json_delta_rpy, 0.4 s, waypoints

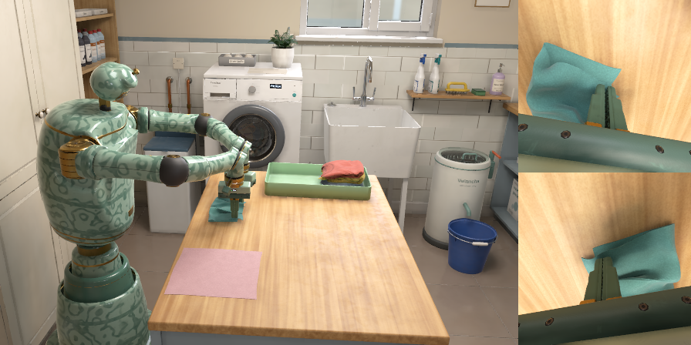R 551 -54 20, 0 5 -100, -100 -1 0, 0. L 560 62 15, 0 -6 -100, 96 -28 2, 2. Base. Camera 703 -1603 778, -4 93 -36, 100 5 1

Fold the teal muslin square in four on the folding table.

{"right": {"position": {"x": 7.8, "y": 0.0, "z": 0.1}, "rotation": {"roll": -1.3, "pitch": 0.0, "yaw": -1.4}, "grip": 0.23}, "left": {"position": {"x": 0.5, "y": 0.3, "z": -3.6}, "rotation": {"roll": 0.0, "pitch": -0.1, "yaw": 0.1}, "grip": 0.05}, "base": {"forward": 0.0, "left": -0.5, "turn_left": 0.0}}
